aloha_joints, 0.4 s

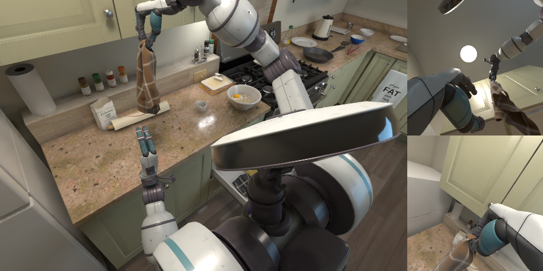R joints 120 40 -59 97 79 -81 38, 742 -78 1484, 16 23 -96, 90 36 24, 0, tips 23 45 154, 29 63 154, 11 62 156. L joints 20 6 -18 116 11 37 -10, 619 46 1177, 88 -23 41, 40 -9 -91, 62, tips 21 -17 153, 30 -99 155, 6 -99 155. Torso joints 503. Base. Camera 6 254 1796, 54 -46 -71, -62 -79 4
[0.344, 0.113, -0.320, 2.029, 0.199, 0.649, -0.174, 0.52, 0.021, -0.017, 0.153, 0.030, -0.099, 0.155, 0.006, -0.099, 0.155, 2.100, 0.694, -1.031, 1.697, 1.377, -1.407, 0.668, 0.00, 0.023, 0.045, 0.154, 0.029, 0.063, 0.154, 0.011, 0.062, 0.156, 0.503, 0.000, 0.000, 0.000]

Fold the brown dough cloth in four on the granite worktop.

[0.437, 0.085, -0.422, 1.905, 0.218, 0.869, -0.281, 0.52, 0.021, -0.016, 0.153, 0.030, -0.100, 0.155, 0.006, -0.099, 0.155, 2.135, 0.721, -1.011, 1.670, 1.420, -1.431, 0.625, 0.00, 0.026, 0.082, 0.138, 0.029, 0.041, 0.144, 0.007, 0.048, 0.148, 0.503, 0.000, 0.000, 0.000]
